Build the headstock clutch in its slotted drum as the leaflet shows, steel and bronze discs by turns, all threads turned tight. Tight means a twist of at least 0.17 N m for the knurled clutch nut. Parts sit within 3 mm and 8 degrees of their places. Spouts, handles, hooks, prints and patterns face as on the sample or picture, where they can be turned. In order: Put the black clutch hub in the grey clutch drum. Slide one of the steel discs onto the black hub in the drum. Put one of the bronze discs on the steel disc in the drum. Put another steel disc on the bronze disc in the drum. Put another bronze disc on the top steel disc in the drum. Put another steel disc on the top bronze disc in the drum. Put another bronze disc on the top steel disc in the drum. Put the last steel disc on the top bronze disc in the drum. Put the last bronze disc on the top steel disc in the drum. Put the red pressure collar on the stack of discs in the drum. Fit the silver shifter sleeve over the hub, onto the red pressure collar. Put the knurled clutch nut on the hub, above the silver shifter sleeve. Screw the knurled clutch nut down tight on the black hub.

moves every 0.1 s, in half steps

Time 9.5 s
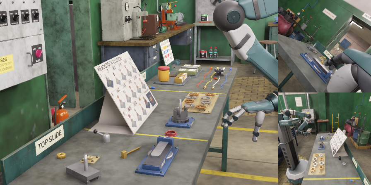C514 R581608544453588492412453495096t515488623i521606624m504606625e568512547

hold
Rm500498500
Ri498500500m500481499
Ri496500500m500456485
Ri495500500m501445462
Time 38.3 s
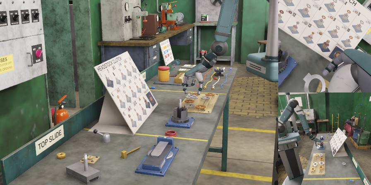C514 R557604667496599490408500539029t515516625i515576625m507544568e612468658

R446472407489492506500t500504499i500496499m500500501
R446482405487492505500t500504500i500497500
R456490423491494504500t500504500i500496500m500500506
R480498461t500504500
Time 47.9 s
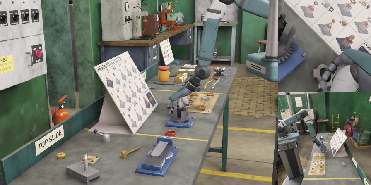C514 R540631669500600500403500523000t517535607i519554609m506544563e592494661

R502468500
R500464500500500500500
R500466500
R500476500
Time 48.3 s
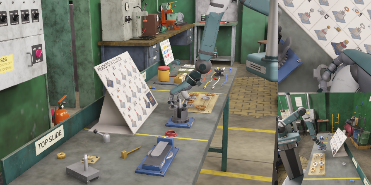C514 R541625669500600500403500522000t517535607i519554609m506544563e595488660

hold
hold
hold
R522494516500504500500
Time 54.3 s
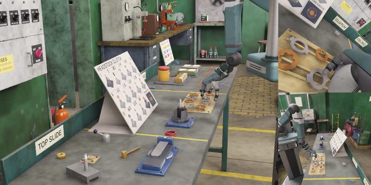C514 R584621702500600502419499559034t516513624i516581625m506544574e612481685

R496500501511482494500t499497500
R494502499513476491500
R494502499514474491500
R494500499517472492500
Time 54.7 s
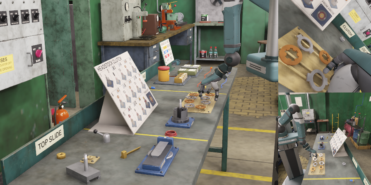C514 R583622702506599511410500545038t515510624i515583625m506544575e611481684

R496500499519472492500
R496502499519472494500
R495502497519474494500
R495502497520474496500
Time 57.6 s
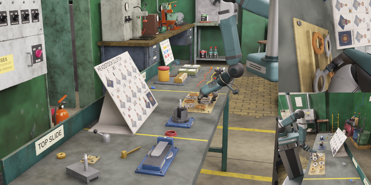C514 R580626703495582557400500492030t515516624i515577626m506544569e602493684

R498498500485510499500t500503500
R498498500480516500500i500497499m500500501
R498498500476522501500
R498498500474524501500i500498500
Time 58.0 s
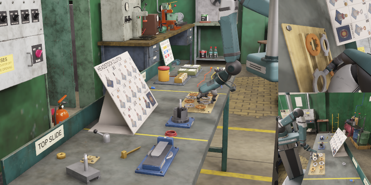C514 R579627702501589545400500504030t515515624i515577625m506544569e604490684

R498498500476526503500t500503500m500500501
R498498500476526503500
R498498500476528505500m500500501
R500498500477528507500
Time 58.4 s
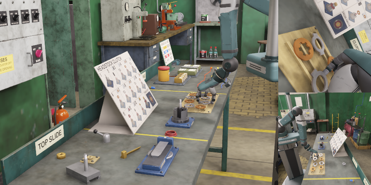C514 R579626702506596529402500521030t515515624i515578625m506544570e606487684

R500500500479528506500
R500500500479528508500
R500500500479530508500
R500500502482530510500
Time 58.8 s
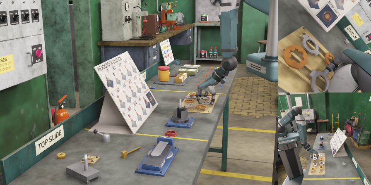C514 R579626701504599509411500545030t515515624i515578625m506544570e607486684

R500498502482530512500
R502500500482530512500
R502500500484528511500
R502500500484528513500
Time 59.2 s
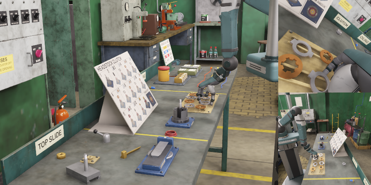C514 R579626701496600496423500564030t515515624i515578625m506544570e608486685

R504500499485530515500
R504502499485530515500
R504502499485528517500
R504500497488528519500
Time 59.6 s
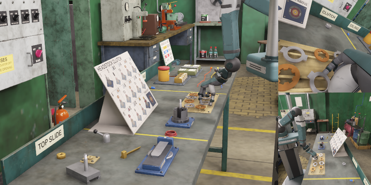C514 R579626700482597487440500580030t515515624i515578625m506544570e607488687

R504498497488526519500
R503486495491520514500
R498470490494510509500
R479458468499492504500
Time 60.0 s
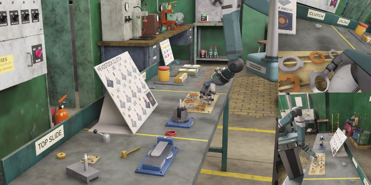C514 R578623699469594483452500588030t515515624i515578625m506544570e608487687

R461454441502478498500
R450454425503470495500
R448456417503468495500
R446458415504468497500
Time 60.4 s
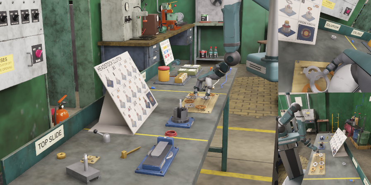C514 R569613684475595479435500576030t515515624i515578625m506544570e608477673

R445460413504468497500
R443460412504468497500
R445460411504468497500
R445464411504470497500
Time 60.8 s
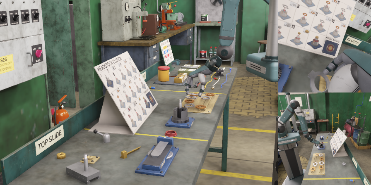C514 R558605666483596477419499558030t515515624i515578625m506544570e611470659

R443470410504470497500
R442478406504470497500
R444490407504472497500
R453508420502476500500
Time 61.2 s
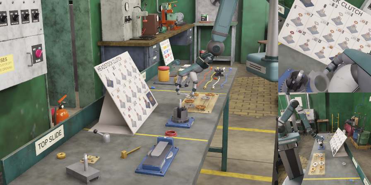C514 R547600649489597477409500541030t515515624i515578625m506544570e610468648

R463528438502482500500
R478542464
R493544487
R502526498
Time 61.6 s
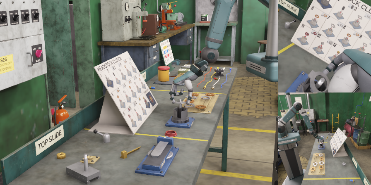C514 R541607638493597477405500531030t515515624i515578625m506544570e603475644

R502508500
hold
hold
R500506500504494499500t500504500i501495500
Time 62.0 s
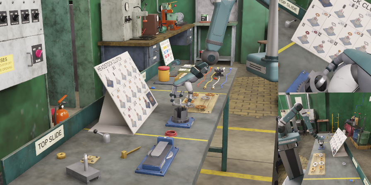C514 R541609638492597477405500531030t515515624i515578625m506544570e602476644

R500514498508490498500t500507499i501493499m500500499
R500520498506492499500i501493499m500500497
R500522498i501493499
R500522500t500507499m500500497
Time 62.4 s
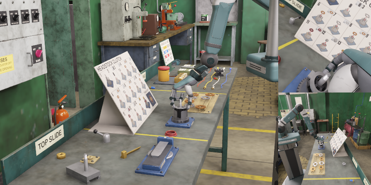C514 R541613638494598481403500526029t515516624i516577625m506544568e600479644

R500524500m500500497
R500526500
R502528500
R500518502
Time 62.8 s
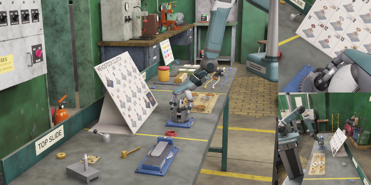C514 R541619638494598481403500526029t514516624i516577625m506544565e596483644

hold
hold
hold
Rt500503500i500496500
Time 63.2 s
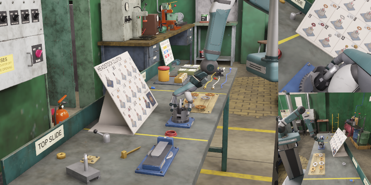C514 R540620638494598481404499526029t514516624i516577625m506544565e596484644

Rt499500500i500499500
Rt500498500i500502500
Rt500496500i500504500
Rt500494500i500506500m500500502
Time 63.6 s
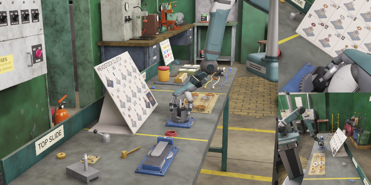C514 R540620638494598481404499526034t514513624i516580625m506544565e596484644

Rm500500505
Rt501497500m500500506
Rm500500506
R502486500t501500500m500500504
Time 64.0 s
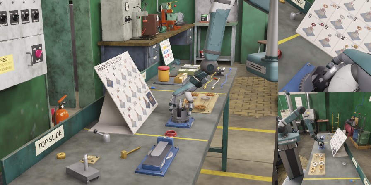C514 R541619638494598481404499526039t515509624i516584625m506544572e596484644

R502458500i499500500
R500442500m500500502
R500442500m500500501
R500458500
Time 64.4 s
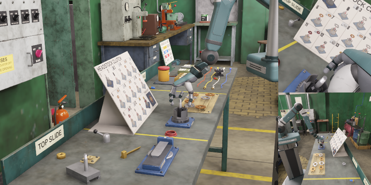C514 R541608638494598481404499526039t515509624i515584625m506544574e602476644

R500480500
hold
hold
R507504523500506500500t500501500i501499500
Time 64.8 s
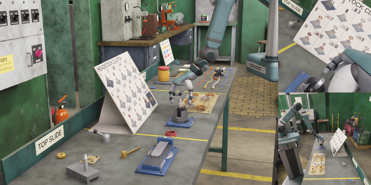C514 R541607639494598481404499527039t515509624i515584625m506544574e604474644

R514508550500512500500
R522514575498520500500i500499500
R525516591498524500500
R528516598498526500500
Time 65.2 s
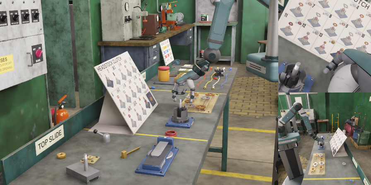C514 R545609653491598480408500539038t515510624i515583625m506544574e604475652

R529516602498526500500
R529516602498526502500
R529516602498528502500
R529516602498526500500
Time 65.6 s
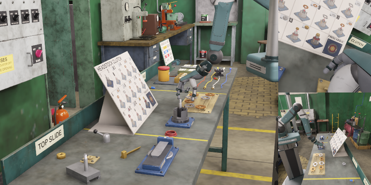C514 R550613674486597481418500557038t515510624i515583625m506544574e604477664

R527516601500526500500
R528516596500524502500
R528516594500524502500
R527516592500524500500
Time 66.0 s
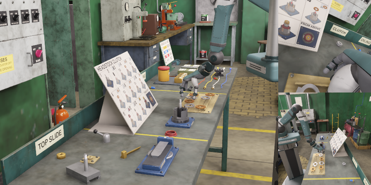C514 R556617697482597483432500573038t515510624i515583625m506544574e606481676

R526516587500522500500
R520522569500518502500
R516532550500512502500
R508534531500506500500
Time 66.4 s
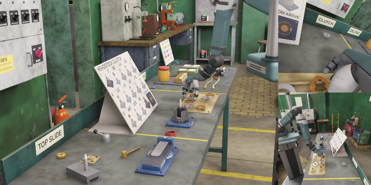C514 R560623710479597485441500581038t515510624i515583625m506544574e607486685

R505532513
R503520504
hold
hold
R502500500
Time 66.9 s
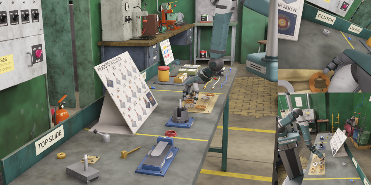C514 R560626711479597485441500581038t515510624i515583625m506544574e606490687

Rt500505500i500495500
R500500500
R498498500i500495500
Rt499504500i500495500
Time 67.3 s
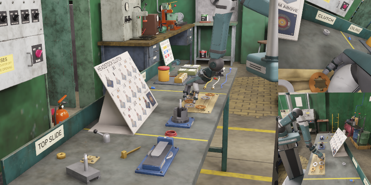C514 R560626711479597485441500581032t516514624i515579625m506544574e606490687

Ri500495500
R500500500t500501500i500498500
Rt501503500i501497500m500500498
Rm500500497
Rt501505499i501495499m500500497
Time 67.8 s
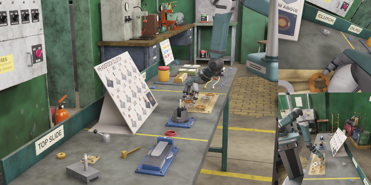C514 R560626711479597485441500581031t515514624i515577626m506544572e606490687

R500496500m500500497
R498476492500498500500t500504500m500500497
R496456478500494500500i500496500
R487452448500488500500
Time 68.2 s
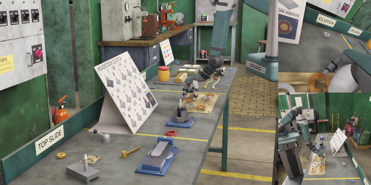C514 R560623710479597485440500580030t515514624i516576625m506544569e607486684

R478456421500480500500
R473460408500478500500
R474462403500476500500
R474464401500476500500
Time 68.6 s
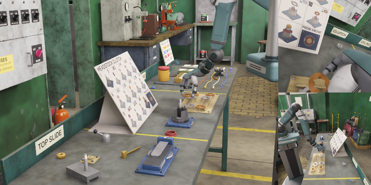C514 R555612690482597483428499569030t515515625i515576626m506544569e608477672

R473462399500476500500
R471462400500476498500
R471464400500476498500
R473468397500476500500
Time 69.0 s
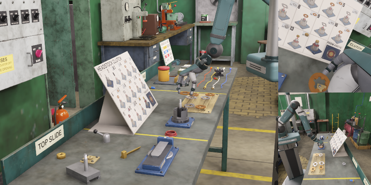C514 R549604669487597480416500555030t515515625i515576626m506544569e609471660

R473472397500476500500
R470480396500476500500
R470492396500476500500
R475510409500480500500
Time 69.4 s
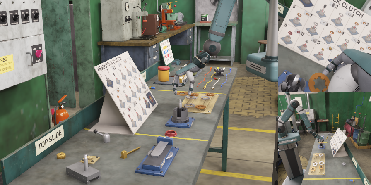C514 R543600648491597478408500538030t515515625i515576626m506544569e610469649

R482528430500484500500
R490540459
R499544484498498500500
R501528496
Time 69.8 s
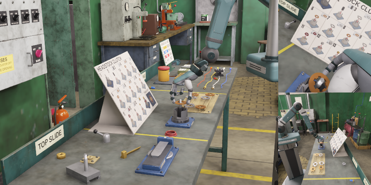C514 R541607638493597478405500531030t515515625i515576626m506544569e603475644

hold
hold
hold
R500510500t501506499i500495499
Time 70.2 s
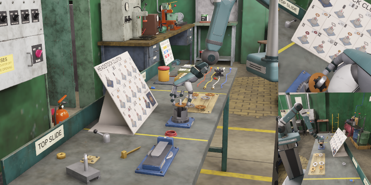C514 R541609638492597477405500531030t515515625i515576626m506544569e602476644

R498522500t501508499i500494499m500500499
R498524500i500493499m500501498
R500522502m500500497
R500522502m500500497
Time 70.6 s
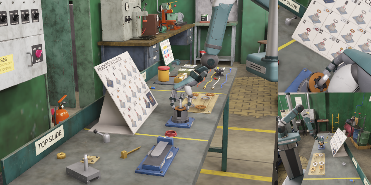C514 R540614638492597477405500531030t516515624i515576625m506544567e599480644

R500522500m500500498
R500524500
R500524500
R502514502
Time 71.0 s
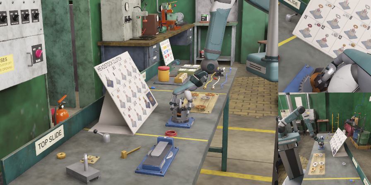C514 R540619638492597477405500531030t516515624i515576625m506544565e596484644

hold
hold
R500500500
Rt500505500i501495500
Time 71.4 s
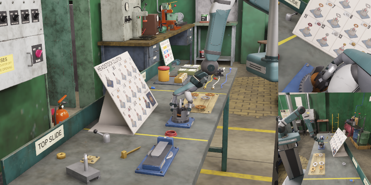C514 R540620638492597477405500531030t516515624i515576625m506544565e596484645

Rt500502500i500498500
Rt500499500i500501500
Rt500497500i500503500
Rt500495500i500505500
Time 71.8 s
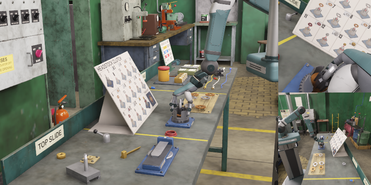C514 R540620638492597477405500531032t516514625i514578626m506544565e596485645

Rt500495500i500507500m500499504
Ri500505500m500500506
Rt500499500m500500506
R500496500i501500500m500500505
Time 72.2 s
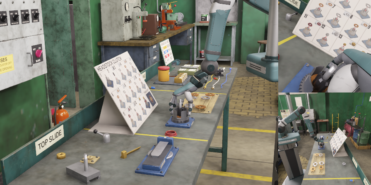C514 R540620638492597477405500531039t516510625i515584626m506544569e596484645

R500472500m500500504
R500448500
R502440500
R502448500
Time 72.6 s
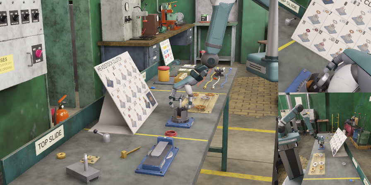C514 R540611638492597477405499531039t516510625i515584626m506544574e601477644

R500468500
hold
hold
hold
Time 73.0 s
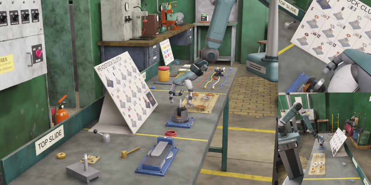C514 R540607638492597477405500531039t516510625i515584626m506544574e604474644

R513504522504500499500t500493500i500507500
R524506546510498498500i500508500
R534508566513498495500t500493500
R541510581515498495500
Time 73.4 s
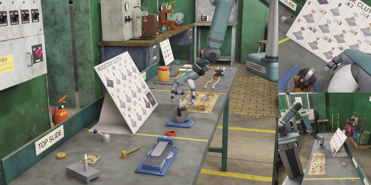C514 R545608647494598483405500530049t516503625i515591626m506544574e605473649

R544512587517498494500
R547512590517498494500
R546510593519498494500
R546510593519498494500
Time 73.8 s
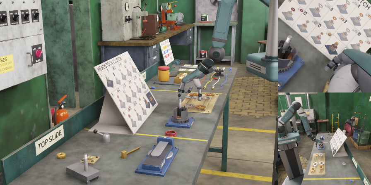C514 R555610666498600496404499529051t516502625i515592626m506544574e607473658

R548512592517500494500
R548512592517500494500
R548512592519500494500
R548512592519500494500
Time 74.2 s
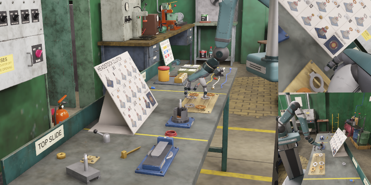C514 R565613686502600510404499529051t516502625i515592626m506544574e609474669

R547512590519500494500
R547512588517502494500
R544512587517502494500
R544514585517502494500
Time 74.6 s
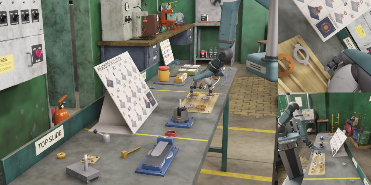C514 R575616705507597522404500529051t516502625i515592626m506544574e612477680

R541514581517502494500
R540516577515502495500
R535524562513502495500
R526532546510502498500
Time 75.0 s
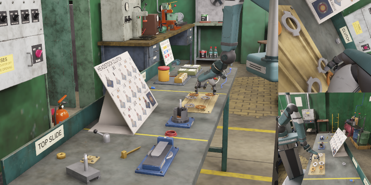C514 R583620721511594533405500530051t516502625i515592626m506544574e615482690

R513534526
R506532509
R502520502
R502508500500500500500
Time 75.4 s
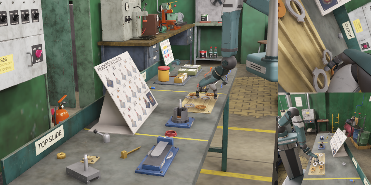C514 R585626725511593535405500531051t516502625i515592626m506544574e614488695

hold
R500498500
Rt500504500i500496500
hold
Rt500504500i500496500
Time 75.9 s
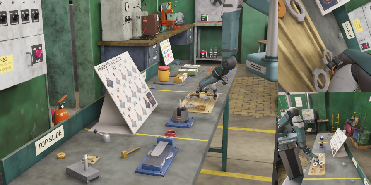C514 R585626725511593535405500531046t516505625i515588626m506544574e614488695

Rt500504500i500496500
Rt500504500i500496500
Rt500504500i500496500
Rt500504500i500496500
Ri500496500
